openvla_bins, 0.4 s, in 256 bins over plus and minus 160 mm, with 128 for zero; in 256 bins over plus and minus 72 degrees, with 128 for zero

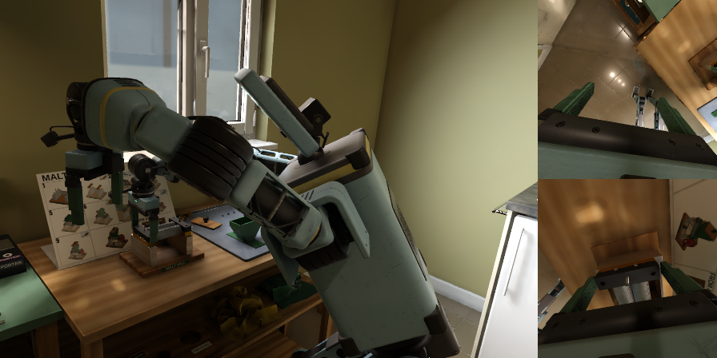R -387 164 1194, -7 96 27, -69 -24 68, 110. L -337 57 764, -7 96 28, 23 -25 94, 110. Base. Camera 627, 7 -96 -28

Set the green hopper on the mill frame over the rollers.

130 109 124 128 128 128 254 128 128 128 128 128 128 255 128 128 128
